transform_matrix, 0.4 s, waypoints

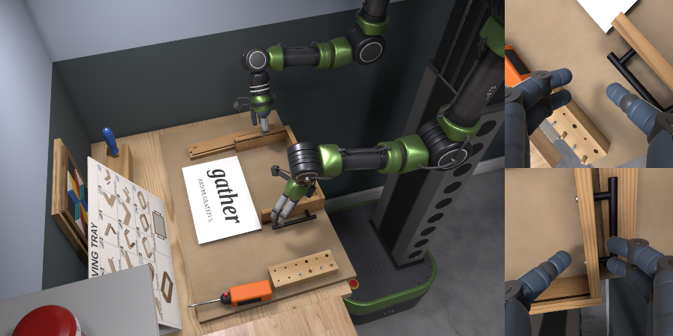R 448 -198 965, 0 -9 -100, -1 -100 9, 35, tips 0 -27 146, 12 25 146, -12 25 147. L 496 160 976, 40 11 -91, -71 -59 -38, 34, tips 0 26 146, 12 -25 147, -12 -25 146. Base. Camera 736 755 1951, -17 -62 -77, -96 29 -3
right matrix: 1.000 -0.011 -0.001 0.448 -0.011 -0.996 -0.088 -0.198 0.000 0.088 -0.996 0.965; gripper: 0.035; thumb: 0.000 -0.027 0.146; index: 0.012 0.025 0.146; middle: -0.012 0.025 0.147
left matrix: 0.577 -0.715 0.395 0.496 -0.802 -0.587 0.111 0.160 0.153 -0.381 -0.912 0.976; gripper: 0.034; thumb: 0.000 0.026 0.146; index: 0.012 -0.025 0.147; middle: -0.012 -0.025 0.146
base: 0.000 0.000 0.000

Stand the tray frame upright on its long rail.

right matrix: 1.000 -0.012 -0.001 0.449 -0.012 -0.996 -0.088 -0.197 0.000 0.088 -0.996 0.965; gripper: 0.034; index: 0.012 0.025 0.147
left matrix: 0.885 -0.415 0.214 0.472 -0.445 -0.887 0.122 0.128 0.139 -0.203 -0.969 0.971; thumb: 0.000 0.026 0.145
